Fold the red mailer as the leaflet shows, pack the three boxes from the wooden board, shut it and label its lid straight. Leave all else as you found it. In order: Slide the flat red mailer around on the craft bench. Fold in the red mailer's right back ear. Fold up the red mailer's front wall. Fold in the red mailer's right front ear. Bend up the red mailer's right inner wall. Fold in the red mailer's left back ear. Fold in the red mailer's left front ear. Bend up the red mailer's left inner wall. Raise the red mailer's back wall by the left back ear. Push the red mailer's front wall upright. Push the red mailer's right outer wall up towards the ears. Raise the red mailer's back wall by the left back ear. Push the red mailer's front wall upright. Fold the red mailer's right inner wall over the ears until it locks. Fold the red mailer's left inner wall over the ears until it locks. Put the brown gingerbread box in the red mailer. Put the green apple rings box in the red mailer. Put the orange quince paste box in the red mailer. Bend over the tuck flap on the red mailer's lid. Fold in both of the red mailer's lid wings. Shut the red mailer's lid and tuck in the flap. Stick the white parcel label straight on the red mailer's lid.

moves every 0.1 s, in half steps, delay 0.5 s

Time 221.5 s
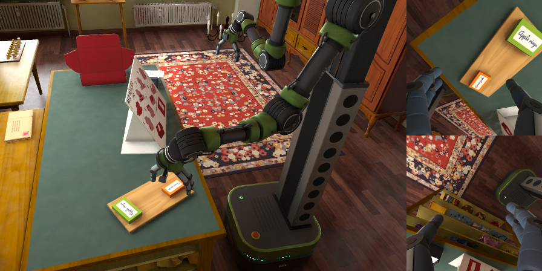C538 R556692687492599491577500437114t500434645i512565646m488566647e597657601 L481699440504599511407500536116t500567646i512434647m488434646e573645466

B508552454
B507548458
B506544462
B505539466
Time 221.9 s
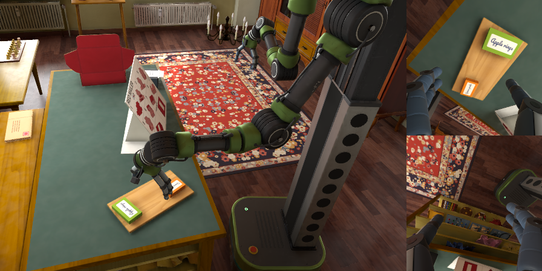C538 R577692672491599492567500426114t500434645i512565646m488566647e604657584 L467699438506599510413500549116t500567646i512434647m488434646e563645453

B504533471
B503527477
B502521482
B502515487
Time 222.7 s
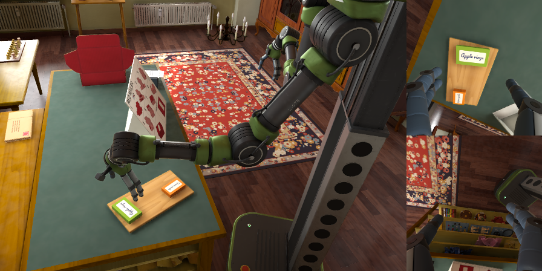C538 R602692644490599494551500414114t500434645i512565646m488566647e610657551 L447699438508599509425500566116t500567646i512434647m488434646e542645432

hold
hold
hold
L507520491
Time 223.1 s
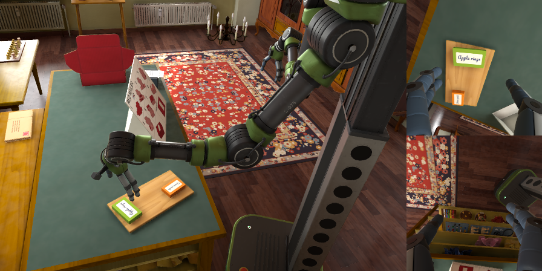C538 R604692642490599494549500413114t500434645i512565646m488566647e611657547 L445699439508599509426500568116t500567646i512434647m488434646e539645430

L511542485
L518562482
L518566480500498500500
L513548485
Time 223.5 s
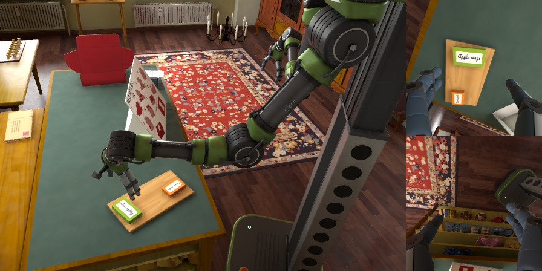C538 R604692642490599494549500413114t500434645i512565646m488566647e611657547 L445699439508599509426500567116t500567646i512434647m488434646e540645430

hold
L505510494
L502502498
hold
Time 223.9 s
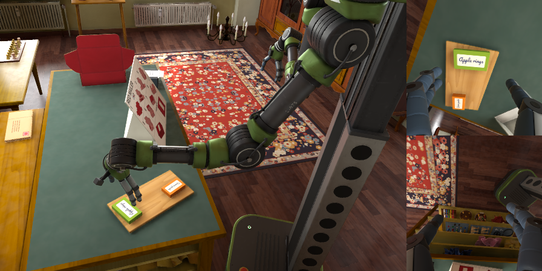C538 R604692642490599494549500413114t500434645i512565646m488566647e611657547 L446705437508599509426500568116t500567646i512434647m488434646e540646430

hold
hold
hold
R502498498 L500498498
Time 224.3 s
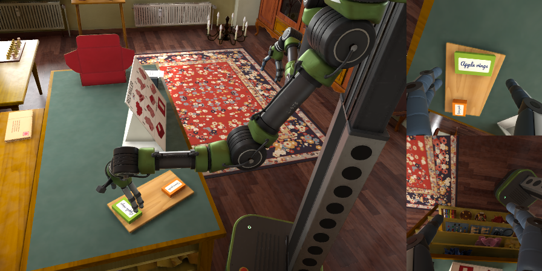C538 R604692642490599494549500413114t500434645i512565646m488566647e611657547 L447710436508599509426500567116t500567646i512434647m488434646e541646429

R502496496 L500496496
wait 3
L500526496
L499550494
L501566492
L501562494
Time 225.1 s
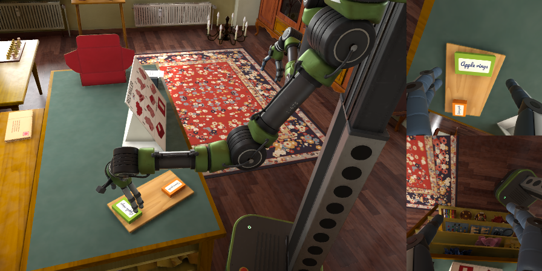C538 R604692642490599494549500413114t500434645i512565646m488566647e611657547 L447710435508599509426500567116t500567646i512434647m488434646e541646429

L502556496
L502548498
L502534500
hold
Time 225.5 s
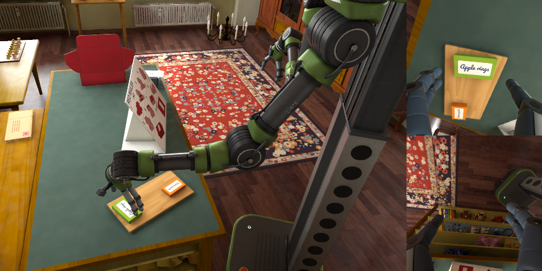C538 R604692642489599494549500413114t500434645i512565646m488566647e611657547 L447715435508599509426500567116t500567646i512434647m488434646e541646429

hold
hold
hold
Rt500505500i500495500m500496500 Lt500496500i500503500m500505500
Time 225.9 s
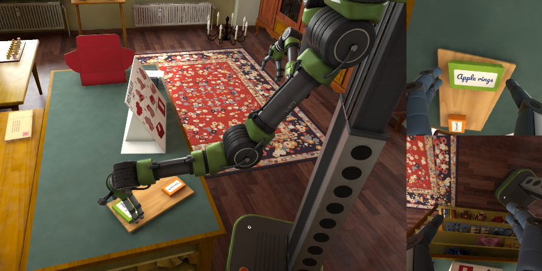C538 R604692642490599494549500413114t500434645i512565646m488566647e611657547 L447724434508599509426500567116t500567646i512434647m488434646e538644428

Rt500506500m500489500 Lt500495500i500504500
Rt500506500i500495500m500495500 Li500504500m500505500
Rt500506500i500495500m500495500 Lt500496500i500504500m500505500
Rt500502500i500499500m500499500 Lt500496500i500504500m500505500
Rt500505501i500496501m500496500 Lt500496500i500504500m500505500
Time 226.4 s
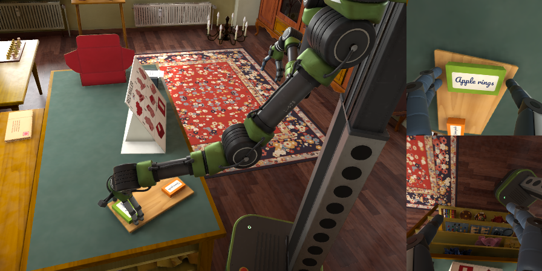C538 R604692642490599494549500413114t500434645i512565646m488566647e611657547 L447725434508599509426500567116t500567646i512434647m488434646e537644428

Rt500501500i500497500m500497500 Lt500496500i500504500m500506500
Rt500504500 Lt500495500i500504500m500506500
Rt500499500 Lt500501500i500504500m500501500
Rt500499500 Lt500501500i500504500
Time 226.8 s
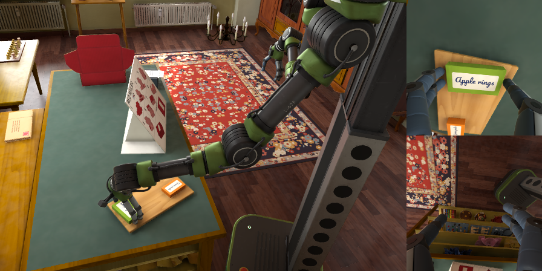C538 R604692642490599494549500413099t500442645i512559646m488558647e611657547 L447725434508599509426500567104t500561646i512440647m488441646e537644428

Lt500498500i500499500m500502500
Lt500492501i500502501m500505501
Lt500488501i500504501m500508501
Lt500488501i500508501m500510501
Lm500511501
Li500509501
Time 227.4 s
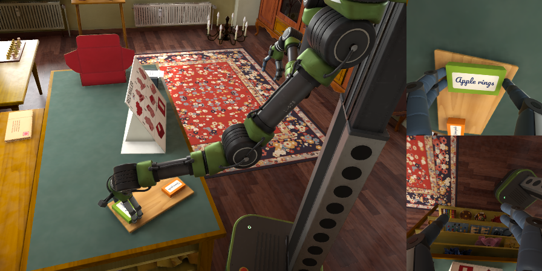C538 R604692642490599494549500413094t500444645i512555646m488555647e611657547 L447725434508599509426500567098t500559645i512445647m488445646e537644428

Li500508500
hold
hold
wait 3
L502496498
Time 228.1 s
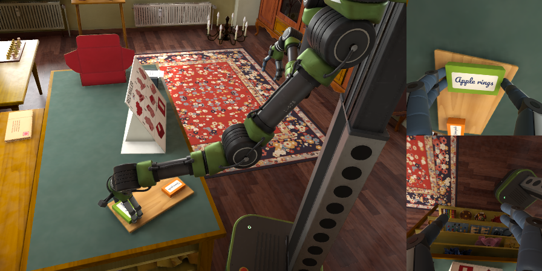C538 R604692642490599494549500413094t500444645i512555646m488555647e611657547 L447725434508599509426500567093t500556646i512445647m488445647e537644428

L502476498
L504454498
L510426501500502500500
R496498496500498500500 L522414504500506500500
R476500478498490500500 L547424508500512500500
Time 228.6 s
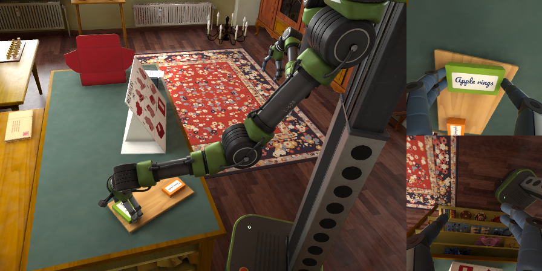C538 R604692642490599494549500413094t500444645i512555646m488555647e611657547 L447725434508599509426500567093t500556646i512445647m488446647e537644428

R450502455496482498500 L575446513500518500500
R422504431494472497500 L601466517500524498500
R404504413492464497500 L615476519502526498500
R394504406492460497500 L623478519502530498500
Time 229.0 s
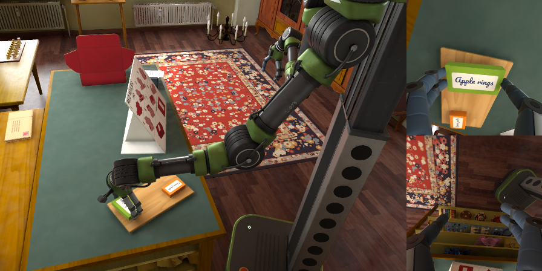C538 R604692642490599494549500413094t500444645i512555646m488555647e610657547 L448716435508599509426500568093t500556646i512445647m488446647e541646429

R392504402490458497500 L627480522502530500500
R395506400490460497500 L627480522500530500500
R397506400492460497500 L625480521500530498500
R397508398492460497500 L629478522500530498500
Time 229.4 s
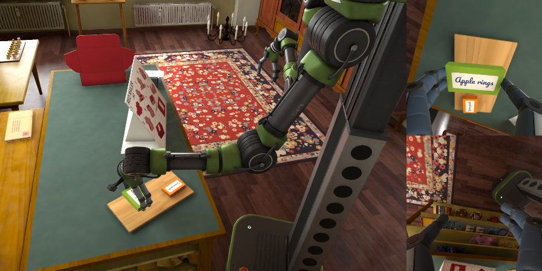C538 R596692635492599491557497418094t500444645i512555646m488555647e610657543 L459709437509599508433500574093t500556646i512445647m488446647e550650430

R397508394492460499500 L631478522500532498500
R397508392492458499500 L631478522500530498500
R400508388492458501500 L625478521500530498500
R402508387492458501500 L619480521500528498500
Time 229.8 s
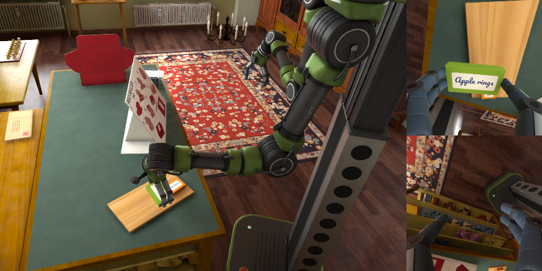C538 R577693618497599485576492435094t500444645i512555646m488555647e612657534 L480706440510599506447500585093t500556646i512445647m488446647e570656432

R404510385494460501500 L609482520500526498500
R406512381494460501500 L579488513500520500500
R409512379494460503500 L545492508
R413512378496462504500
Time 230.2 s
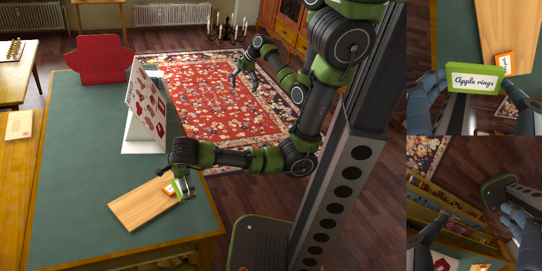C538 R563694604502598481587489451094t500444645i512555646m488555647e615657531 L498703443511599505460500592093t500556646i512445647m488446647e582657434

R415512374496462504500
R417514372496462504500
R421514370495462506500
R426514369497462506500
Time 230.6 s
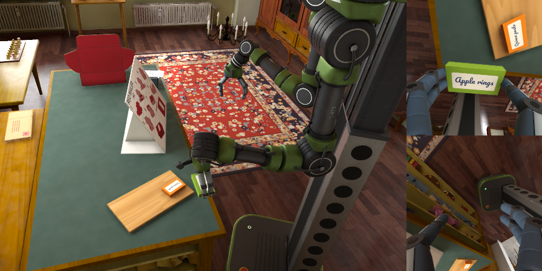C538 R548696586507598480595487472094t500444645i512555646m488555647e620656532 L513700446511599503472500596093t500556646i512445647m488446647e596657436

R430514367497464508500
R432516365497464508500
R432516363497464508500
R434516363499466506500
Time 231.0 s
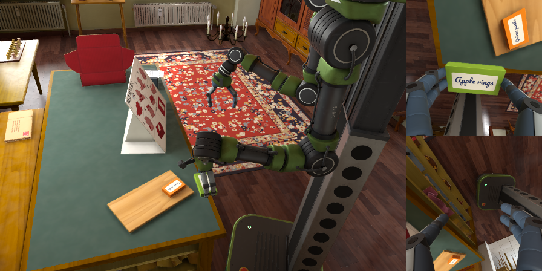C538 R534698566510597480599488493094t500444645i512555646m488555647e621656536 L515700446511599503474500596093t500556646i512445647m488446647e598657436

R436516362499466506500
R440516360499466508500
R440514360499466508500
R442514360501468508500
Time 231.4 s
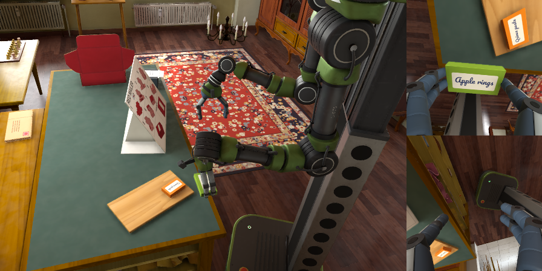C538 R523701546511598481599491513094t500444645i512555646m488555647e618657540 L515700446511599503474500596093t500556646i512445647m488446647e598657436

R442514360501468508500
R443516358501468508500
R443514358499468508500
R440514360499468508500
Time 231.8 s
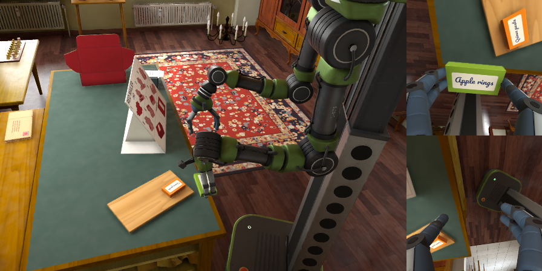C538 R513703525512598484595493531094t500444645i512555646m488555647e610657542 L514700446511599503474500596093t500556646i512445647m488446647e598657436

R440512362499468506500
R440512362501468506500
R440510364501470506500
R443510374499472506500
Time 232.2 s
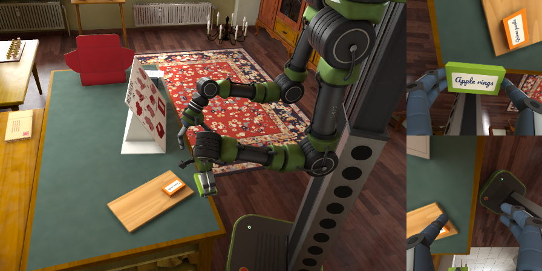C538 R503706500511599488587496549094t500444645i512555646m488555647e596656538 L515700446511599503474500596093t500556646i512445647m488446647e598657436

R452508391500476504500
R469504425500482504500
hold
R495498486
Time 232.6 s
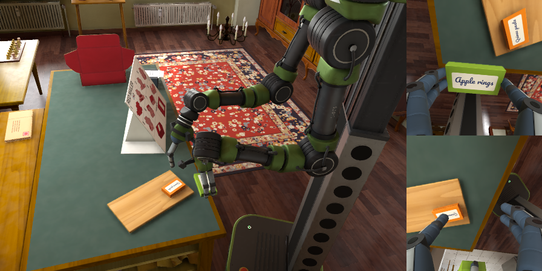C538 R493709479510599491577498564094t500444645i512555646m488555647e581652529 L514700446511599503474500596093t500556646i512445647m488446647e598657436

hold
hold
hold
hold
